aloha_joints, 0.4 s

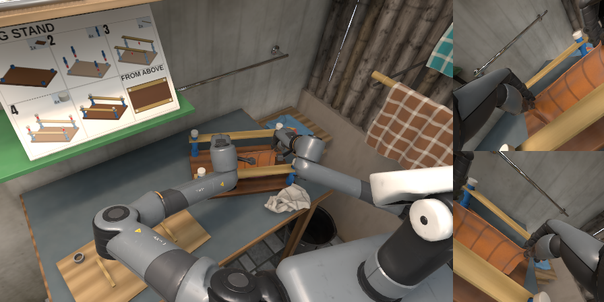R joints 34 45 -46 111 10 -68 63, 641 -132 959, 29 1 -96, 96 1 29, 0, tips 15 47 123, 24 54 126, 6 53 127, -13 48 121. L joints 61 55 -76 108 19 -54 81, 654 70 957, 28 -6 -96, -94 17 -29, 0, tips 16 -40 124, 24 -51 125, 6 -49 125, -13 -48 121. Torso joints 660. Base. Camera -51 303 1730, 66 -23 -71, -27 -96 7
[1.070, 0.964, -1.335, 1.884, 0.337, -0.950, 1.409, 0.00, 0.016, -0.040, 0.124, 0.024, -0.051, 0.125, 0.006, -0.049, 0.125, -0.013, -0.048, 0.121, 0.593, 0.792, -0.795, 1.943, 0.172, -1.196, 1.099, 0.00, 0.015, 0.047, 0.123, 0.024, 0.054, 0.126, 0.006, 0.053, 0.127, -0.013, 0.048, 0.121, 0.660, 0.000, 0.000, 0.000]

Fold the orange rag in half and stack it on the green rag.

[1.049, 0.922, -1.345, 1.825, 0.303, -0.941, 1.421, 0.00, 0.021, -0.071, 0.108, 0.022, -0.031, 0.116, 0.006, -0.039, 0.119, -0.013, -0.049, 0.121, 0.590, 0.762, -0.815, 1.884, 0.141, -1.165, 1.109, 0.00, 0.021, 0.077, 0.108, 0.023, 0.034, 0.116, 0.006, 0.040, 0.119, -0.012, 0.049, 0.121, 0.660, 0.000, 0.000, 0.000]
